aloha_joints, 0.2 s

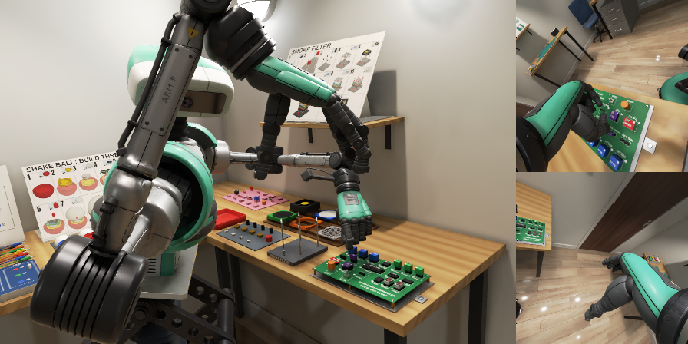R joints -23 80 97 117 99 -115 18, 298 -434 384, 0 -1 -100, 100 0 0, 96, tips 15 -12 123, 21 106 124, 4 106 125, -13 107 122, -28 104 102. L joints 85 36 -77 100 101 -64 -36, 458 -18 79, -3 -3 -100, 8 100 -3, 7, tips 17 -32 107, 18 -63 109, 7 -44 74, -10 -40 66, -21 -39 59. Torso joints 194. Base. Camera 216 -901 486, 4 98 -21, 99 -6 -9
[1.483, 0.621, -1.350, 1.744, 1.768, -1.112, -0.632, 0.07, 0.017, -0.032, 0.107, 0.018, -0.063, 0.109, 0.007, -0.044, 0.074, -0.010, -0.040, 0.066, -0.021, -0.039, 0.059, -0.404, 1.396, 1.698, 2.038, 1.725, -2.004, 0.316, 1.00, 0.015, -0.012, 0.123, 0.021, 0.106, 0.124, 0.004, 0.106, 0.125, -0.013, 0.107, 0.122, -0.028, 0.104, 0.102, 0.194, 0.000, 0.000, 0.000]

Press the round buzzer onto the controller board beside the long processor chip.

[1.528, 0.625, -1.357, 1.751, 1.801, -1.123, -0.615, 0.06, 0.017, -0.032, 0.107, 0.018, -0.061, 0.108, 0.006, -0.043, 0.074, -0.010, -0.040, 0.067, -0.021, -0.040, 0.059, -0.403, 1.397, 1.699, 2.037, 1.725, -2.005, 0.316, 1.00, 0.015, -0.012, 0.123, 0.021, 0.106, 0.124, 0.004, 0.106, 0.125, -0.013, 0.107, 0.122, -0.028, 0.104, 0.102, 0.194, 0.000, 0.000, 0.000]
